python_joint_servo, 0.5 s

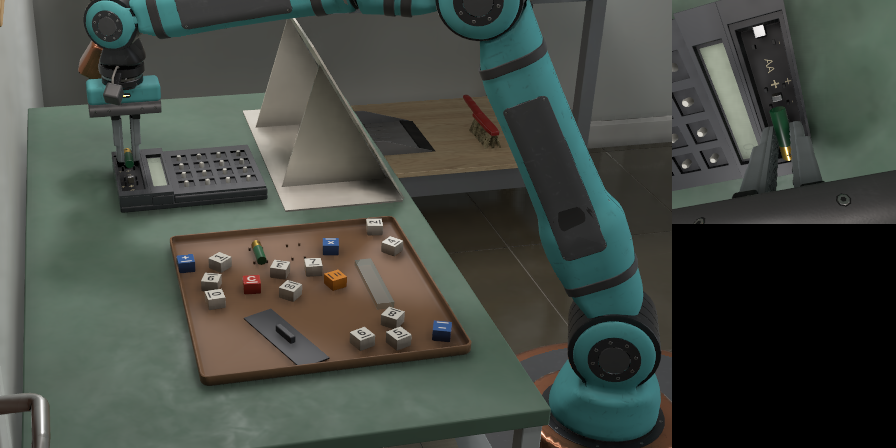R joints 23 20 83 0 77 65, 793 -313 53, 0 0 -100, 100 3 0, 13. Base. Camera 821 1364 791, -19 -86 -46, -98 21 2
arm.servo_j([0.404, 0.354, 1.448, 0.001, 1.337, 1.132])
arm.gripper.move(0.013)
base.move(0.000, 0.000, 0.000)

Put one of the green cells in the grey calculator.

arm.servo_j([0.405, 0.360, 1.476, 0.001, 1.303, 1.132])
arm.gripper.move(0.000)
